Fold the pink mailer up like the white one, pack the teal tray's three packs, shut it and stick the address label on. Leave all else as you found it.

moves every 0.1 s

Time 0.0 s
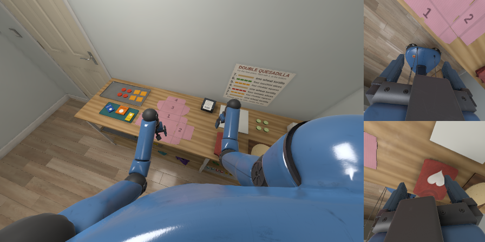C558 R574697364500600500597500524094e555648287 L457685336500600500597500524094e447649260 E486557

hold
B501502498
B505506494
B509512487
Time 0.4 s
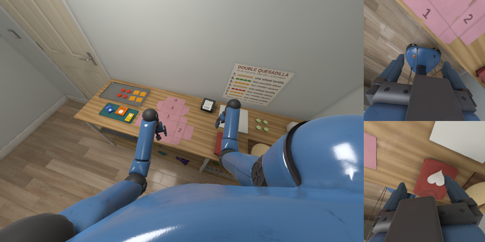C558 R573697364500600500597500524094e554648287 L457684336500600500597500524094e446649260 E486557

B514519481
B519525475
B523530470
B527534465
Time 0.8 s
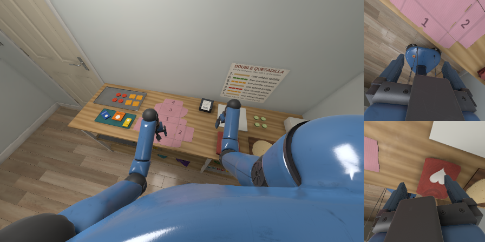C558 R574697364500600500597500524094e556648287 L457685336500600500597500524094e448649259 E486557

B530538461
B532541457
B534543454
B536544452
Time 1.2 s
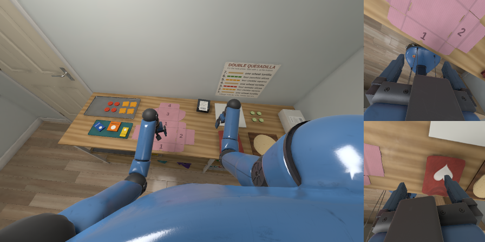C558 R574697364500600500597500524094e556648287 L457685336500600500597500524094e449649258 E486557

B537546452
B537546452
B537546452
B536544453
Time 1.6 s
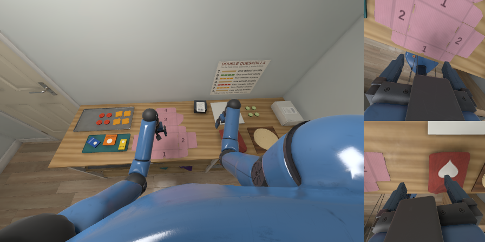C558 R574697364500600500597500524094e557648287 L458685336500600500597500524094e449649258 E486557

B534542455
B531539458
B528536462
B525532467
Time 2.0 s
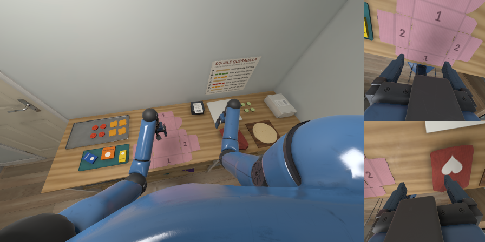C558 R574697364500600500597500524094e557648286 L458685336500600500597500524094e449649258 E486557

B521527472
B516522477
B512517483
B508511490
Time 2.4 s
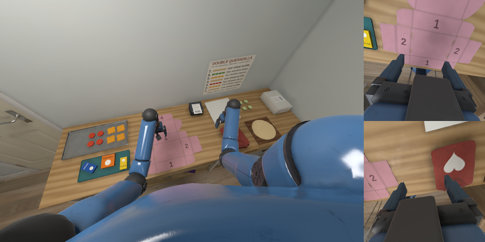C558 R574697364500600500597500524094e556648286 L458685336500600500597500524094e448649259 E486557

B503504496
L502499499
hold
hold
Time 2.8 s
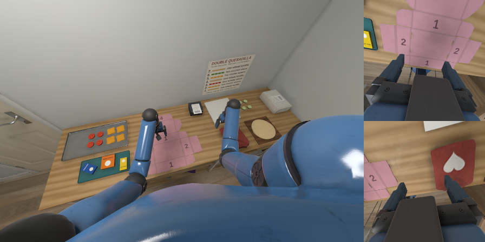C558 R574697364500600500597500524094e554648287 L457685336500600500597500524094e446649260 E486557

hold
hold
E501500
E515500
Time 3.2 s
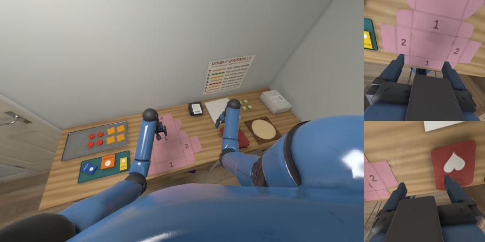C558 R575697364500600500597500524094e556648286 L458685336500600500597500524094e447649260 E486557

E537501
E555502
E553502
hold
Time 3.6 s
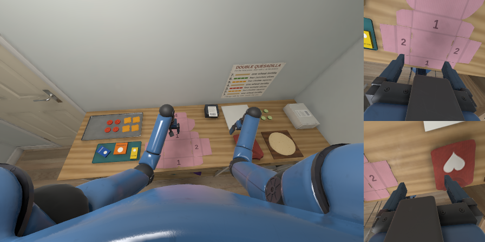C558 R600697345500600500600500503094e565648274 L480684342500600500600500504094e454649270 E498557

hold
hold
hold
hold
hold
